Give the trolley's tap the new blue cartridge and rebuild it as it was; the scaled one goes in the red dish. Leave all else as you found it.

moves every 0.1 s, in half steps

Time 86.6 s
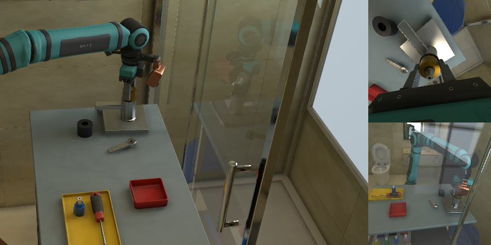C535 R483778683500600500512500599045

R496496496500360500500
R496496498500360500500
R497496497500360500500
R497496496500358500500
R495496496500358500500
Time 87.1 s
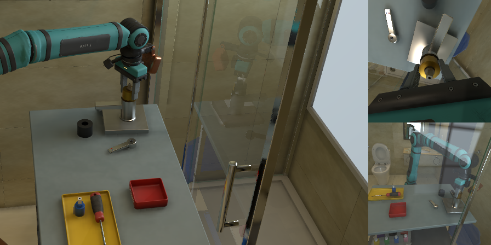C535 R482778683500600500422500563045

R496496495500358500500
R496496497500358500500
R497496497500358500500
R498496496500358500500
R497496496500358500500
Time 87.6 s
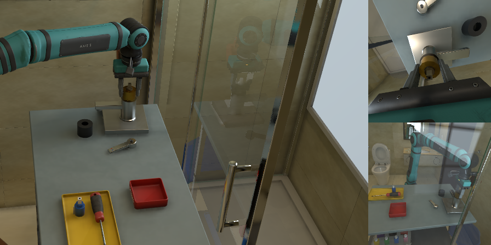C535 R482778683500600500406500467045

R497496497500360500500
R498496496500360500500
R498496496500360500500
R498496497500364500500
R498498496500398500500
